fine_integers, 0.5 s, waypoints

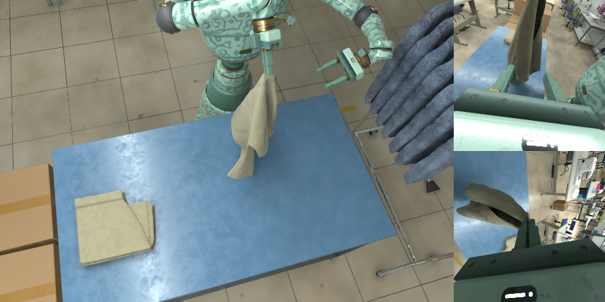R 530 -81 624, 66 2 -75, 74 17 65, 3. L 510 162 486, 6 -91 -41, -100 -6 0, 60. Base. Camera 1141 -436 1497, -39 16 -91, 27 96 6
52955,-8143,62402,16251,19419,6354,299,50986,16160,48579,15675,-14764,10176,6021,0,0,0

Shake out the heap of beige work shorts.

53040,-7985,62580,20114,16451,7640,311,50964,16157,48589,15675,-14764,10177,6020,-3,-14,0
